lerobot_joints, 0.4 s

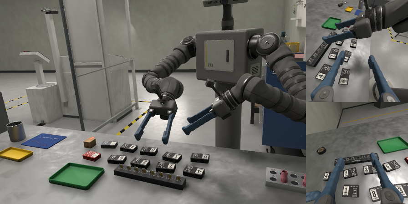R joints 65 5 -74 80 33 -67 -104, 722 139 117, 80 34 -49, 39 -92 0, 90. L joints 27 43 -16 111 -124 83 -53, 566 183 123, 41 -71 -58, -87 -50 0, 80. Camera 1209 731 475, -62 -73 -29, -74 67 -7
{"right_j1.pos": 65.0, "right_j2.pos": 5.4, "right_j3.pos": -73.8, "right_j4.pos": 79.6, "right_j5.pos": 33.4, "right_j6.pos": -67.3, "right_j7.pos": -104.3, "right_grip.pos": 72, "left_j1.pos": 26.5, "left_j2.pos": 42.7, "left_j3.pos": -15.7, "left_j4.pos": 110.7, "left_j5.pos": -123.8, "left_j6.pos": 83.3, "left_j7.pos": -53.0, "left_grip.pos": 64}

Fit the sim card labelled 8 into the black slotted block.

{"right_j1.pos": 65.4, "right_j2.pos": 5.3, "right_j3.pos": -73.7, "right_j4.pos": 79.6, "right_j5.pos": 34.7, "right_j6.pos": -68.0, "right_j7.pos": -104.8, "right_grip.pos": 72, "left_j1.pos": 26.5, "left_j2.pos": 42.7, "left_j3.pos": -15.7, "left_j4.pos": 110.7, "left_j5.pos": -123.8, "left_j6.pos": 83.4, "left_j7.pos": -52.9, "left_grip.pos": 64}
